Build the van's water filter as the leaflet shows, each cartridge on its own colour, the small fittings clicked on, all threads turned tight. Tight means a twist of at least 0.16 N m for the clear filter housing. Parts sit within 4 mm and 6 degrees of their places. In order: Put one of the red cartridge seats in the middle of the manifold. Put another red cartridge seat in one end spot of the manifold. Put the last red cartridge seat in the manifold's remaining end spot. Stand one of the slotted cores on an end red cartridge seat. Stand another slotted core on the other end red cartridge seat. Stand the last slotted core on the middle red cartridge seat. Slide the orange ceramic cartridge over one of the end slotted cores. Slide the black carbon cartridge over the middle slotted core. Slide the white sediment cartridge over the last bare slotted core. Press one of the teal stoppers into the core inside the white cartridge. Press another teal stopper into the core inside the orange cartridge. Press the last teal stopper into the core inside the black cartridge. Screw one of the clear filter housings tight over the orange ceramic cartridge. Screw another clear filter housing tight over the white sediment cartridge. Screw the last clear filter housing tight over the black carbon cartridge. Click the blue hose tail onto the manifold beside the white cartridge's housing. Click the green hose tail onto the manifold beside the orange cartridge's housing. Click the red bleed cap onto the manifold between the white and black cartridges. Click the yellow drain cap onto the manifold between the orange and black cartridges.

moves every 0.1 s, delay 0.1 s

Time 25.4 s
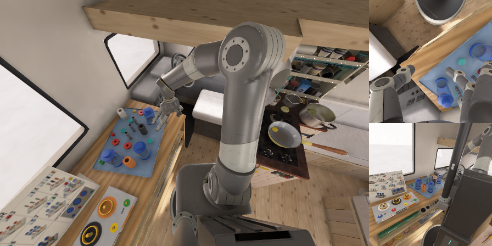C557 R477666367500600500419500442075t500449676i530623659m500548678r470623659e534534313

B519501578
B519501578
B519501577
B519501574
B518501572
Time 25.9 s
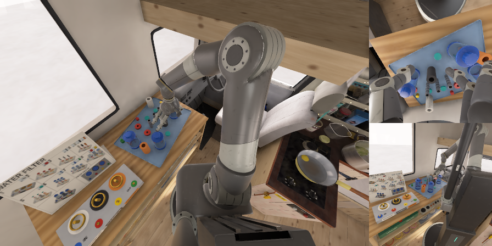C557 R477666367500600500419500441075t500449676i530623659m500548678r470623659e534534313

B516501567
B515501560
B513501552
B511501544
B509501535
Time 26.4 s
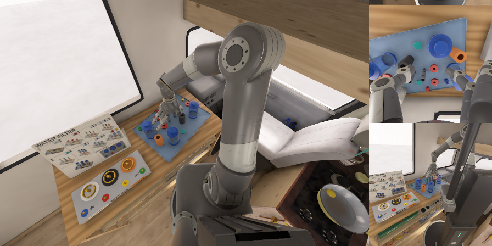C557 R477666367500600500419500441075t500449676i530623659m500548678r470623659e533534313

R501499500 B506501525
R501499501500501500500 B504500515
R502500500
R501500500
hold
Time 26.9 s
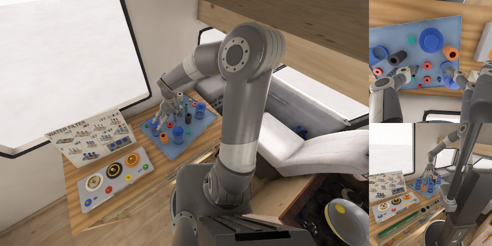C557 R477666367500600500419500442075t500449676i530623659m500548678r470623659e532534314

hold
hold
R499492502500501500500
R497485505500503500500
R492493513500510500500
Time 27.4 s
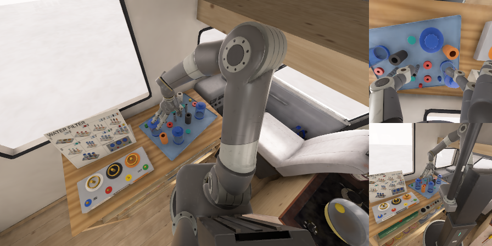C557 R477663368500600500418500443075t500449676i530623659m500548678r470623659e532534313

R486506522500518500500
R482520529500525500500
R480528530500530500500
R482530528500530500500
R484528525501528500500
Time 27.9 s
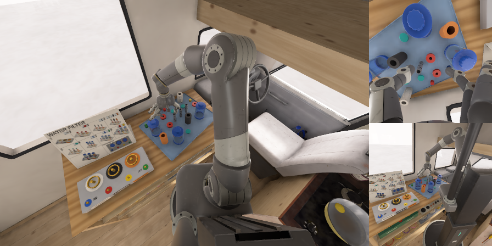C557 R469669380500600500403500477075t500449676i530623659m500548678r470623659e525542323

R488522519501523500500
R491517515501517501500
R491518516501518501500
R488523519501522500500
R484530524501527500500
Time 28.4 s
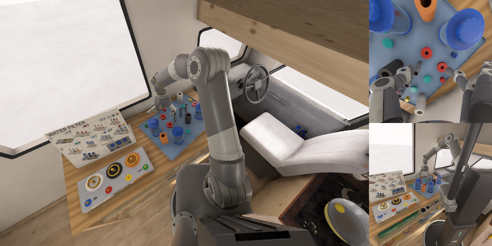C557 R462683392500600499403501525075t500449676i530623659m500548678r470623659e515553333

R481536529501530501500
R481538530501529501500
R483536529501526500500
R486529521501518500500
R491520513501510501500
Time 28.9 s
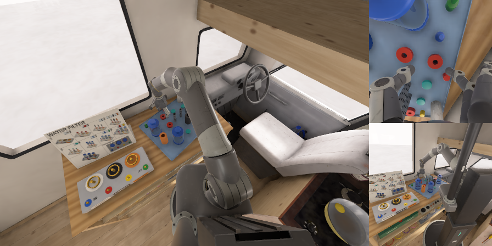C557 R452703407501600499429501570075t500449676i530623659m500548678r470623659e502574343

R497509506
hold
hold
hold
R500500501
